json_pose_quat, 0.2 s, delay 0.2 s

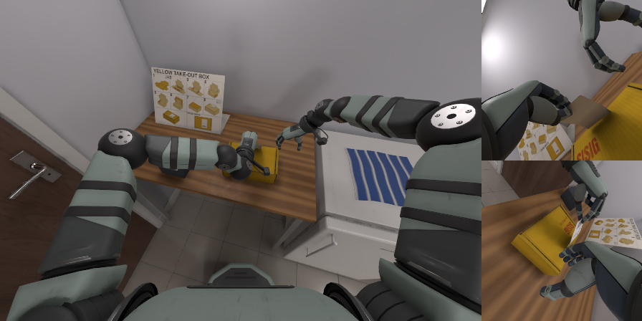R 582 -200 148, 2 -14 -99, 26 96 -13, 63, tips 13 1 105, 18 77 105, 3 78 105, -11 77 102. L 590 -47 172, 64 -9 -76, -74 20 -64, 0, tips 13 -35 104, 20 -43 105, 6 -44 104, -9 -36 47. Base. Head 0 52. Camera 131 -1 635, 62 0 -79, 0 -100 0
{"right": {"position": [0.582, -0.200, 0.148], "rotation": [0.017, 0.132, 0.989, -0.069], "gripper": 0.063, "thumb": [0.013, 0.001, 0.105], "index": [0.018, 0.077, 0.105], "middle": [0.003, 0.078, 0.105], "ring": [-0.011, 0.077, 0.102]}, "left": {"position": [0.590, -0.047, 0.172], "rotation": [0.236, -0.583, 0.736, -0.250], "gripper": 0.000, "thumb": [0.013, -0.035, 0.104], "index": [0.020, -0.043, 0.105], "middle": [0.006, -0.044, 0.104], "ring": [-0.009, -0.036, 0.047]}, "base": [0.000, 0.000, 0.000], "head": [-0.001, 0.900]}

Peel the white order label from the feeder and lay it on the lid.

{"right": {"middle": [0.003, 0.078, 0.106], "ring": [-0.010, 0.077, 0.103]}, "left": {"position": [0.567, -0.042, 0.147], "rotation": [0.236, -0.583, 0.736, -0.249], "thumb": [0.014, -0.048, 0.099], "index": [0.018, -0.035, 0.101], "middle": [0.005, -0.039, 0.102], "ring": [-0.009, -0.036, 0.048]}, "head": [-0.002, 0.897]}
